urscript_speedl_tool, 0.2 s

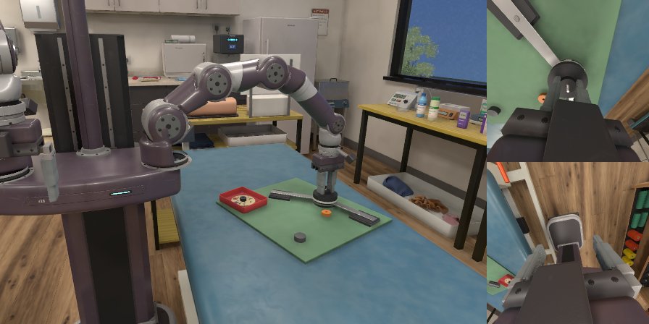R -367 242 516, 0 100 0, -95 0 -30, 94. L 277 457 1052, 1 100 0, 91 -1 40, 29. Base. Camera 518, 0 33 94, 100 -1 0

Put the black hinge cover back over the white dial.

speedl(in_tool([0.000, 0.000, 0.000, 0.00, 0.00, 0.00]), a=5) # right
rq_move(0) # right
speedl(in_tool([0.002, 0.002, -0.001, 0.00, 0.00, 0.00]), a=5) # left
rq_move(190) # left
set_base([0.000, 0.000, 0.00])
